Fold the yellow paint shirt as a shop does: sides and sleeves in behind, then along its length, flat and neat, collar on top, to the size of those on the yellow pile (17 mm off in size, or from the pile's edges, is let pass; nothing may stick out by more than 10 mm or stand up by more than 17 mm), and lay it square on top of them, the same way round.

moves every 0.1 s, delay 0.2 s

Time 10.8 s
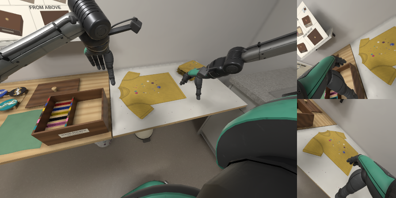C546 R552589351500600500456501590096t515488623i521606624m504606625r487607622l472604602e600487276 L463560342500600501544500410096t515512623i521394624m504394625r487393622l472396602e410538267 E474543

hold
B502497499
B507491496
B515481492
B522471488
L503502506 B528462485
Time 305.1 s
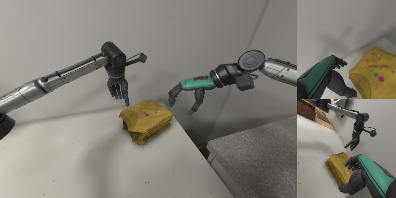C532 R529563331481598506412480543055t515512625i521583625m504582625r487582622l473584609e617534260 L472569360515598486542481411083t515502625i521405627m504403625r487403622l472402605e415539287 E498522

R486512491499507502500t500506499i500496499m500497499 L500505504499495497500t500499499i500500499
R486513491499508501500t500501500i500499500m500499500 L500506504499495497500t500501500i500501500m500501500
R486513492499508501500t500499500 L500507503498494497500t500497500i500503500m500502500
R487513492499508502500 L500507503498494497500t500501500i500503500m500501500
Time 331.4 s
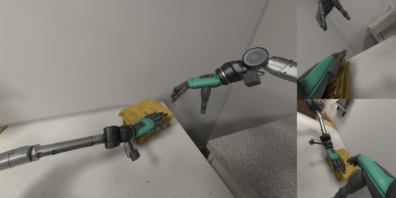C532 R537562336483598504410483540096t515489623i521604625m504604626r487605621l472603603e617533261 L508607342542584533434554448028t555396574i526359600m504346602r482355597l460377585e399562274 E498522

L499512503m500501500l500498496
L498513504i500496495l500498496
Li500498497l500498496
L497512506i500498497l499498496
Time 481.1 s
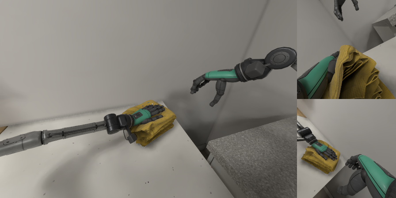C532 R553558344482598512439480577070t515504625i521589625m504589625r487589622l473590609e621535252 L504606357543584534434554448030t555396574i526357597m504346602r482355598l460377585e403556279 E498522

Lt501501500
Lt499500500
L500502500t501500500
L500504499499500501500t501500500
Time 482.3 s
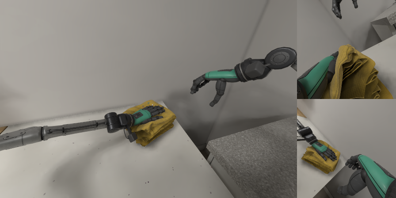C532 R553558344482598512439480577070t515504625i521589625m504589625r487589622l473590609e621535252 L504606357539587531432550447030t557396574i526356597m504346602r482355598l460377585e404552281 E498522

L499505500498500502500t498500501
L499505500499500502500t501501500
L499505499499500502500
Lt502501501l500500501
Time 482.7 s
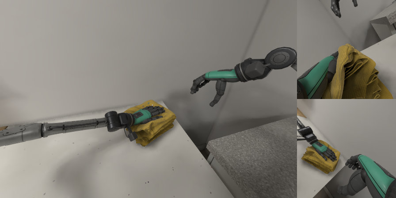C532 R553558344482598512439480577070t515504625i521589625m504589625r487589622l473590609e621535252 L503607357537588529431547446029t554395574i526356597m504346602r482355598l460377585e405549282 E498522

hold
hold
Li500501501l499501501
Lt502502501
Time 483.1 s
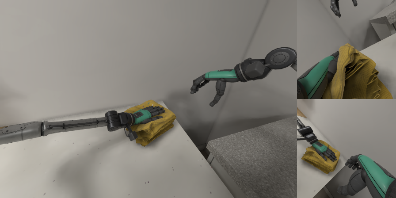C532 R553558344482598512439480577070t515504625i521589625m504589625r487589622l473590609e621535252 L503607357537589528430546445030t555396574i526356596m504346602r482355597l460376585e405548282 E498522

Li501501501l500501501
L500502500i501501501
L500499500
L500495499i500501501l500501501
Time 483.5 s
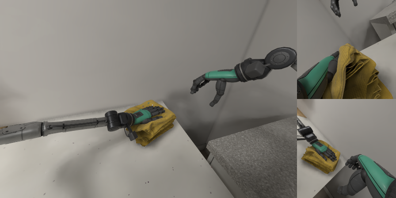C532 R553558344482598512439480577070t515504625i521589625m504589625r487589622l473590609e621535252 L503606357537589528430546445030t555396574i527356597m504346602r482355597l460377585e405548282 E498522

L500492499
L500489500
L500489500501499500500l500500499
L498489502t499499500i500499499
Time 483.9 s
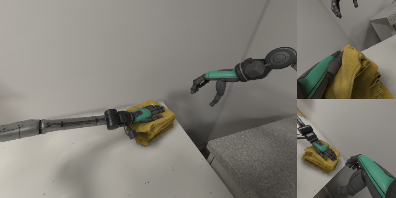C532 R553558344482598512439480577070t515504625i521589625m504589625r487589622l473590609e621535252 L503603356536589528430546445031t557397575i527357597m504346602r482355597l460378586e405545282 E498522

L496490504501500499500l500499499
L493490506501500498500
L491492507501500498500
L490494509501500498500
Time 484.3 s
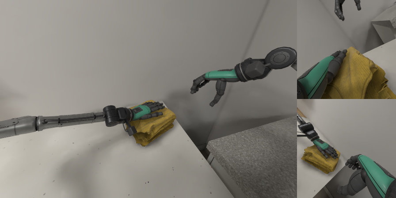C532 R553558344482598512439480577070t515504625i521589625m504589625r487589622l473590609e621535252 L502599358537588530431548445030t556397575i527356597m504346602r482355597l460377585e404543281 E498522

L490495510502500498500
L491498509
L491500509
L491501510
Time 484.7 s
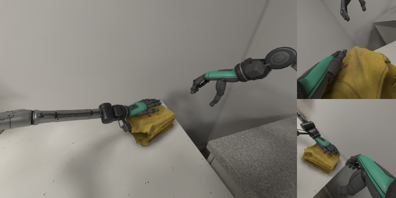C532 R553558344482598512439480577070t515504625i521589625m504589625r487589622l473590609e621535252 L498598362539586532432550446030t556396575i527356597m504346602r482355597l460377585e404537282 E498522

L490502510
L490502509
L490502509
L492503508
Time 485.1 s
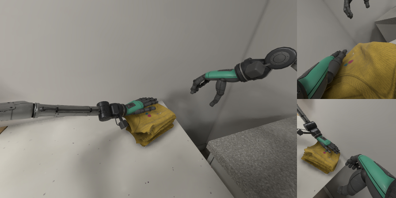C532 R553558344482598512439480577070t515504625i521589625m504589625r487589622l473590609e621535252 L494598366539586532432551447030t556396575i527356597m504346602r482355597l460377585e408531283 E498522

L493503507
L496503504
hold
L499500500
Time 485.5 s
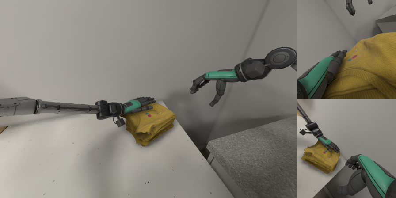C532 R553558344482598512439480577070t515504625i521589625m504589625r487589622l473590609e621535252 L491599368539586532432550447030t556396575i527356597m504346602r482355597l460377585e410529284 E498522

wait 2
L500501500
L500504500499500499500
L500506500
L500506500
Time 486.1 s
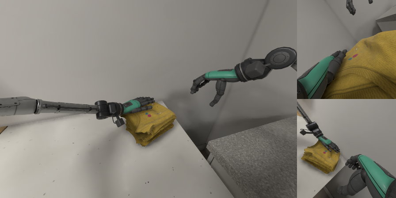C532 R553558344482598512439480577070t515504625i521589625m504589625r487589622l473590609e621535252 L491600369540586531432551447030t556396575i527356597m504346602r482355597l460377585e410529284 E498522

L501505499
L501505499
L500505500
L499505500
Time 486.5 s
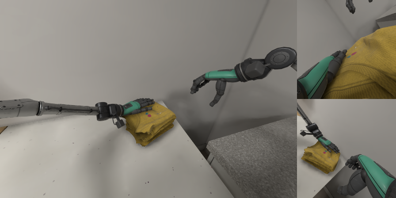C532 R553558344482598512439480577070t515504625i521589625m504589625r487589622l473590609e621535252 L491602368540586531432551446030t556396575i527356597m504346602r482355597l460377585e411531285 E498522

L500505499
L500505500t499499499
L500504500
L500504500
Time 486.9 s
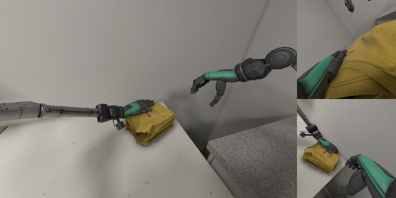C532 R553558344482598512439480577070t515504625i521589625m504589625r487589622l473590609e621535252 L491604368540586531432551446030t556396575i527356597m504346602r482355597l460377585e411533285 E498522

L500503500
L500503500
L500503500
L500504500t501501500
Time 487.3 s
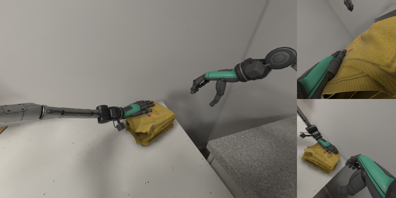C532 R553558344482598512439480577070t515504625i521589625m504589625r487589622l473590609e621535252 L491605369540586531432550446029t555396574i527356596m504346602r482355597l460377585e411534285 E498522

hold
L500504500
L500505500
Lt501500501
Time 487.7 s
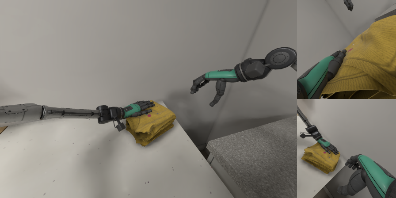C532 R553558344482598512439480577070t515504625i521589625m504589625r487589622l473590609e621535252 L491606369540586531432550446030t555396574i527356596m504346602r482355597l460377585e411534285 E498522

L500505499
L500505499501500500500
hold
hold
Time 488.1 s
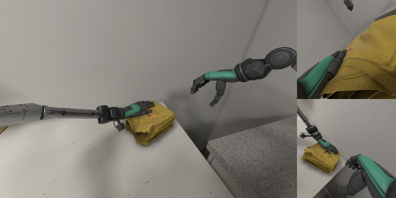C532 R553558344482598512439480577070t515504625i521589625m504589625r487589622l473590609e621535252 L491606369540586531432550446030t556396574i527356596m504346602r482355597l460377585e411534286 E498522

hold
L500505500500500500500
L500505499499501499500t499500500
L500505499498501499500
L501506499497502499500m500501501r500501501
L501506498497502499500
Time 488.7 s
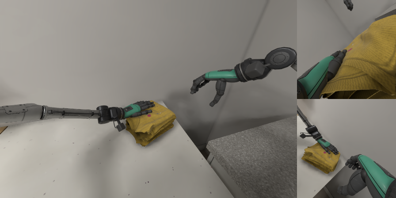C532 R553558344482598512439480577070t515504625i521589625m504589625r487589622l473590609e621535252 L491606369541586530432550446030t555396574i527356596m504346602r482355597l460377585e412533286 E498522

L500506498497502499500r501501501e503502502
Re500498499 L500506498t501500500i500501501m501501501e501505502
L501506498498502499500e501504501
L501506498498502499500t501500500r501502502e502503501
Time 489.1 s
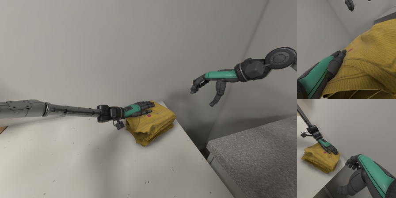C532 R553557344482598512439480577070t515504625i521589625m504589625r487589622l473590609e621535252 L492606368542587525432549445030t555396574i527356596m504346601r482354596l460377585e414531287 E498522

Li500501501m501502502e502506502
L500506499498501500500r501503503
Lt501501500
Lr501503504
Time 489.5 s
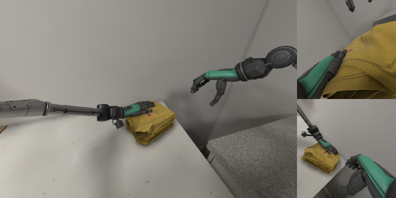C532 R553557344482598512439480577070t515504625i521589625m504589625r487589622l473590609e621534252 L492606368544587523432549445030t556396574i526357597m504346601r482354596l460377585e414532287 E498522

Lt500500501m501502503
hold
Lr501504504
Lt499500500m501503503r501504505
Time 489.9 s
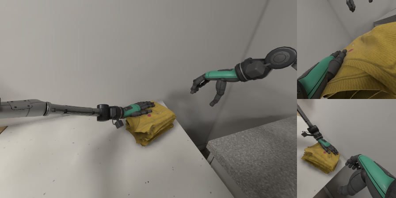C532 R553558344482598512439480577070t515504625i521589625m504589625r487589622l473590609e621534252 L492606368544587522432548445031t557397574i527357597m504346601r482354596l460377585e414532287 E498522

Lt499499500m501503503
Lm501503503
Lr502504505
hold
L500504499t499500500r501505505
L500500499r501504504e498500499
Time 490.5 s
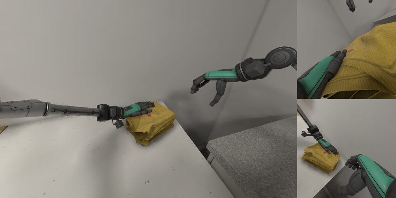C532 R553557344482598512439480577070t515504625i521589625m504589625r487589622l473590609e621534252 L492606368544587523432549445030t556396574i527357597m504347602r483354597l460377585e414532287 E498522

L500496499r501504504
L500492499
L500488499i500499500
L501486499m500500501r501502501e499491498
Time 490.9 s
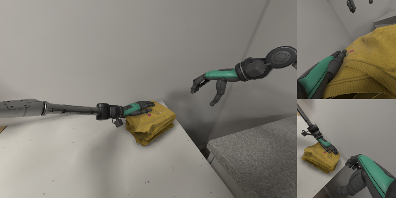C532 R553557344482598512439480577070t515504625i521589625m504589625r487589622l473590609e621534251 L492603367544587522432548445028t555396574i527357597m505349604r483358600l460377585e413531286 E498522

L501486499m499498498r500499498e496494497
L501487499501500501500r499497496
L503488496502499501500r499497497
L506487492503498501500
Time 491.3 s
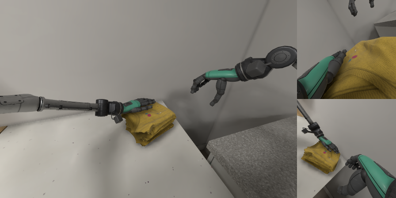C532 R553557344482598512439480577070t515504625i521589625m504589625r487589622l473590609e621534251 L492598366543588523431548446030t555396574i527356597m504347603r483357598l460377585e412528285 E498522

L510488487504498501500
L513490484504498502500r500499500
L515493483504498502500
L514496483503499501500
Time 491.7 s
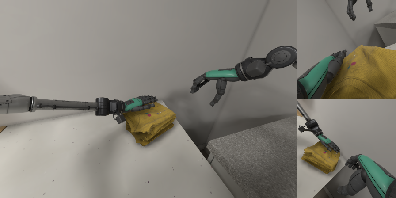C532 R553557344482598512439480577070t515504625i521589625m504589625r487589622l473590609e621534251 L497593362540587528432549446030t555396574i527356597m504347602r483355597l460377585e406529282 E498522

L513498484
L512499484501500500500r500500499
L512500485
L511500485r499500500
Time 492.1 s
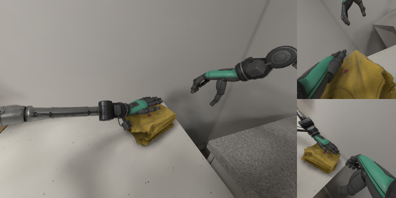C532 R553557344482598512439480577070t515504625i521589625m504589625r487589622l473590609e621534251 L502593355539587531432550446030t555396574i527356597m504347602r483355597l460377585e402536280 E498522

L510500487
L510501488r500501501
L509502489
L508503490
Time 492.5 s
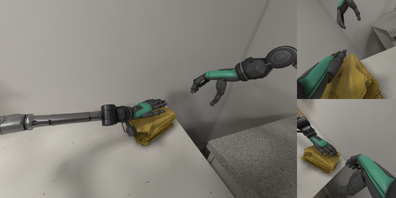C532 R553557344482598512439480577070t515504625i521589625m504589625r487589622l473590609e621534251 L505593350539587531432550446030t555396574i527356597m504347602r482355598l460377585e401542279 E498522

L506505492
L504506494
L503505496
hold
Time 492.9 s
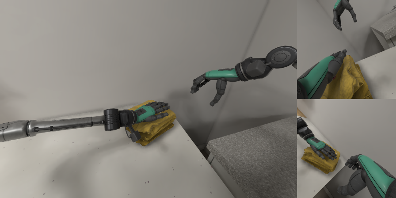C532 R553557344482598512439480577070t515504625i521589625m504589625r487589622l473590609e621534251 L508595347539587531432550446030t555396574i527356597m504347602r482356598l460377585e401546279 E498522

hold
hold
L500501500
L500504500
L500506499501499501500
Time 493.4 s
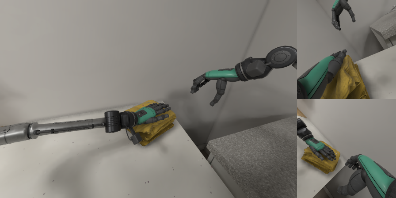C532 R553557344482598512439480577070t515504625i521589625m504589625r487589622l473590609e621534251 L508596347539587531432550446030t555396574i527356597m504347602r482356598l460377585e401547279 E498522

L500506499
L500505500
L500505500501500500500
L500506500
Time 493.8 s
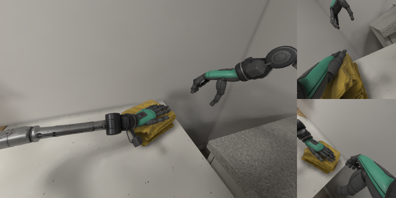C532 R553557344482598512439480577070t515504625i521589625m504589625r487589622l473590609e621534251 L508598347538587532432550446030t555396574i527356597m504347602r482356598l460377585e401550278 E498522

L500506500501499501500
L500505500
L500505499
L500506500
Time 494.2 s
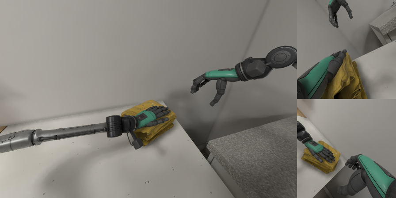C532 R553557344482598512439480577070t515504625i521589625m504589625r487589622l473590609e621534251 L508601347537587533432550446030t555396574i527356597m504347602r482356598l460377585e401552278 E498522

L500506500501499501500
L500506500
L500506499
L500504500501500500500
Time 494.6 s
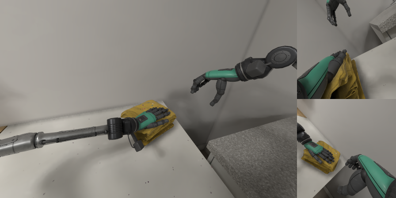C532 R553557344482598512439480577070t515504625i521589625m504589625r487589622l473590609e621534251 L508603347536587534432550446030t555396574i527356597m504347602r482356598l460377585e401555278 E498522

L500504500t501500500
L500504500
L500504500
L500503500
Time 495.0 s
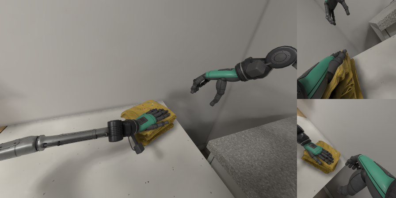C532 R553557344482598512439480577070t515504625i521589625m504589625r487589622l473590609e621534251 L508605347536586535432550446030t556396574i527356597m504347602r482356598l460377585e402557277 E498522

L500503500
L500504500t499500500i500500499
hold
L500504500
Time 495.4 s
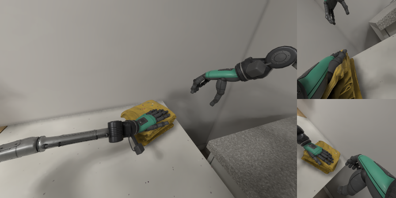C532 R553557344482598512439480577070t515504625i521589625m504589625r487589622l473590609e621534251 L508606347536586535432550446030t556396574i527356597m504347602r482356598l460377585e402557277 E498522

L500505500
Li500501501
hold
L500500500
Lt501500500
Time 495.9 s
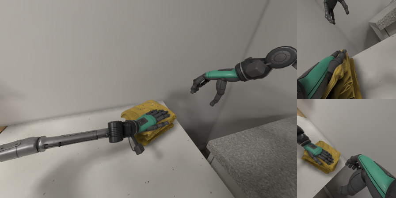C532 R553557344482598512439480577070t515504625i521589625m504589625r487589622l473590609e621534252 L508606347536587535432550446030t555396574i527356596m504347602r482356598l460377585e402557277 E498522

hold
hold
hold
hold
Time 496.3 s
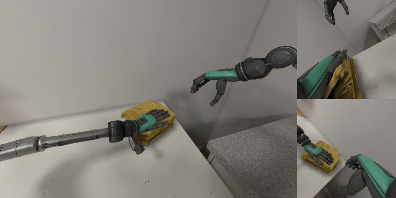C532 R553557344482598512439480577070t515504625i521589625m504589625r487589622l473590609e621534252 L508605347536587535432550446030t556396574i527357596m504347602r482356598l460377585e402557277 E498522

L499494500
L499487500
L500481500
L501480500500499500500
L500479500499498501500
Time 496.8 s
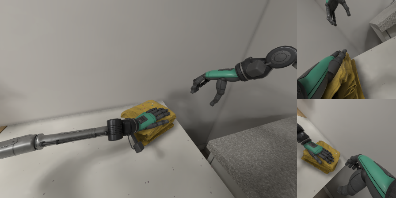C532 R553557344482598512439480577070t515504625i521589625m504589625r487589622l473590609e621534251 L508601347536587535432550446029t556396574i527357597m504347602r482356598l460377585e401554277 E498522

L500479500498496502500
L500480500498495502500
L501481499498495502500
L501482500497494501500
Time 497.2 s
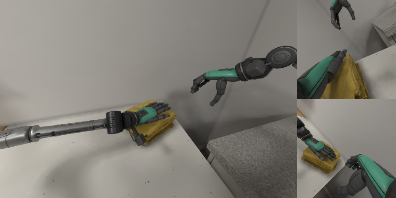C532 R553557344482598512439480577070t515504625i521589625m504589625r487589622l473590609e621534251 L508593347533588535434548442029t556396574i527357597m504347602r482356598l460377585e401549278 E498522

L501483500496492501500
L500485500495490500500e504491504
L499486500495489500500
L498486501494488500500
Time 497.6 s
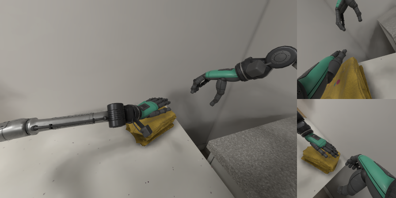C532 R553557344482598512439480577070t515504625i521589625m504589625r487589622l473590609e621534251 L508586347528590533441544432029t556396574i527357597m504347602r482356598l460377585e402545280 E498522

L497485501494487500500
L496485501494487500500
L494485501494487500500
L493486501494486500500
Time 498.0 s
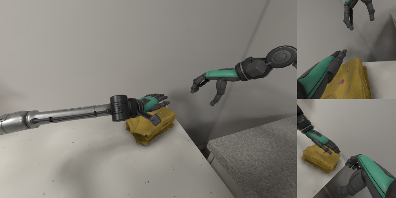C532 R553557344482598512439480577070t515504625i521589625m504589625r487589622l473590609e621534251 L507580347523593530454538420029t556396574i527357597m504347602r482356598l460377585e404542281 E498522

L492486501494486500500
L491487501493486500500
L490488501493486500500e505488503
L489487501494486500500
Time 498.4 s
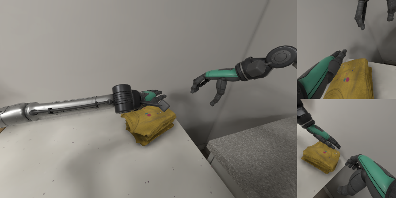C532 R553557344482598512439480577070t515504625i521589625m504589625r487589622l473590609e621534251 L503574347518595524474528408029t556396574i527357597m504347602r482356598l460377585e406539283 E498522

L488488502494487500500
L487489502494487500500
L486490502493487500500
L485490502494487499500
